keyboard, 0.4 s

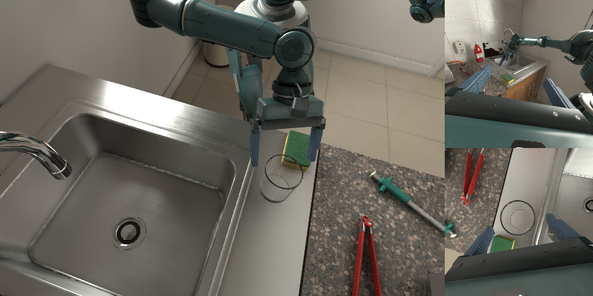R 153 442 271, 7 87 -48, -99 0 -14, 110. L 535 274 568, -91 7 -40, -39 14 91, 110. Camera 1367, 6 84 55, 100 -7 0

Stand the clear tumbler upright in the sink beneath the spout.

R> d3 f44 s24
